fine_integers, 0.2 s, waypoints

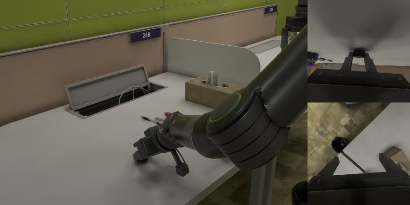R 602 55 1053, 0 0 -100, 0 100 0, 110. L 382 626 841, 65 37 -66, -47 88 3, 30. Camera -419 686 1316, 92 -11 -37, -13 -99 -3
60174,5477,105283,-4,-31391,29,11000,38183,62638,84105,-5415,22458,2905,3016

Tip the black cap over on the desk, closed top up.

60221,5456,105258,-7,-31403,20,11000,38090,62618,83637,-5809,21739,2842,2432
